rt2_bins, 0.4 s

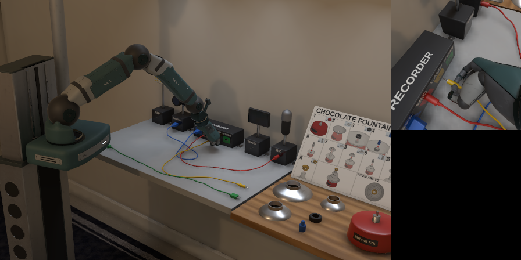R 407 584 24, -33 59 -74, 83 -20 -53, 0, tips 18 35 106, 18 56 108, 7 45 62. Base. Camera 1153 -1477 946, -34 86 -37, 93 37 1

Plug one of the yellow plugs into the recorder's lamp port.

0 129 128 129 115 138 121 255 128 128 128 128 128 128 128 128 128 128 128 128
